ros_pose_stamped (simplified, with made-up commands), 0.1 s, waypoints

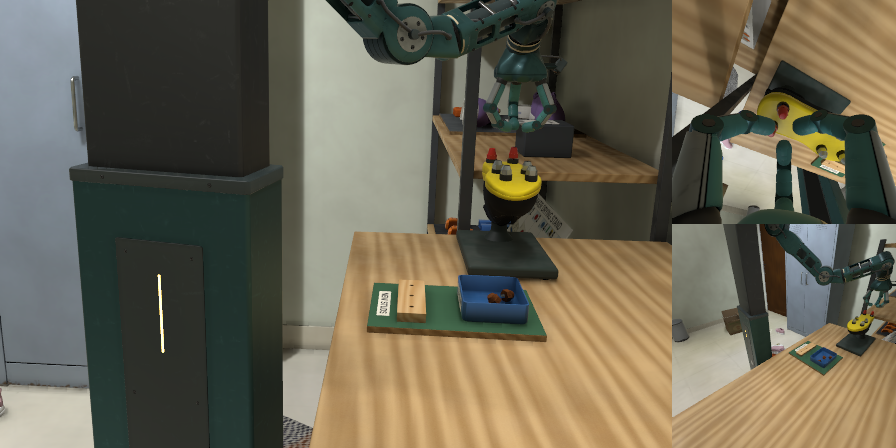R 486 -368 1044, 0 0 -100, -98 -19 0, 23, tips 0 -20 137, 17 10 137, -17 10 136. Base. Camera -880 -432 1207, 93 28 -25, 29 -96 1
pose: {position: {x: 0.4862, y: -0.3678, z: 1.0436}, orientation: {x: 0.771, y: -0.636, z: -0.002, w: 0.000}}
gripper: {position: 0.0233}
thumb: {thumb_x: 0.0000, thumb_y: -0.0201, thumb_z: 0.1365}
index: {index_x: 0.0173, index_y: 0.0100, index_z: 0.1366}
middle: {middle_x: -0.0171, middle_y: 0.0099, middle_z: 0.1364}
base: {forward: 0.0000, left: 0.0000, turn_left: 0.000}

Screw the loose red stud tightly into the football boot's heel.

pose: {position: {x: 0.4860, y: -0.3678, z: 1.0436}, orientation: {x: 0.772, y: -0.635, z: -0.002, w: -0.002}}
gripper: {position: 0.0580}
thumb: {thumb_x: 0.0000, thumb_y: -0.0431, thumb_z: 0.1505}
index: {index_x: 0.0403, index_y: 0.0240, index_z: 0.1526}
middle: {middle_x: -0.0411, middle_y: 0.0239, middle_z: 0.1523}
base: {forward: -0.0004, left: 0.0000, turn_left: 0.000}
